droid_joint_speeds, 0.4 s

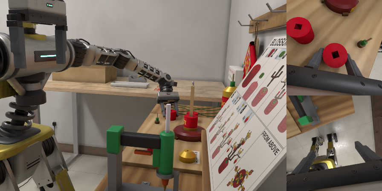R joints 125 60 -80 124 -51 111 -106, 275 -220 353, 0 0 -100, 0 -100 0, 110. L joints 68 79 -103 42 155 -78 -116, 374 581 41, 33 -57 -76, -87 -50 0, 57. Torso joints 414. Base. Camera 643 -654 392, -31 93 -20, 95 33 2

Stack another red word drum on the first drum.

[0.00, 0.00, 0.00, 0.00, 0.00, 0.00, 0.00, 0.00, 0.09, 0.08, 0.03, 0.12, -0.10, 0.01, 0.10, 0.53, 0.000, 0.000, 0.000, 0.000]
